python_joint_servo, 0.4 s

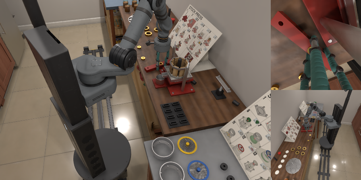R joints 33 -47 40 110 -9 35 17, 539 2 817, 0 0 -100, -21 -98 0, 49. Torso joints 722. Base. Camera -219 -708 1648, 42 55 -72, 79 -62 -1
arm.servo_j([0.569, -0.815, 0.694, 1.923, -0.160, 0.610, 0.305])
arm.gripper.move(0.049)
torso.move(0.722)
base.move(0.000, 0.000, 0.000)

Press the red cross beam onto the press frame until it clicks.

arm.servo_j([0.595, -0.848, 0.549, 1.874, -0.226, 0.831, 0.245])
arm.gripper.move(0.041)
torso.move(0.723)
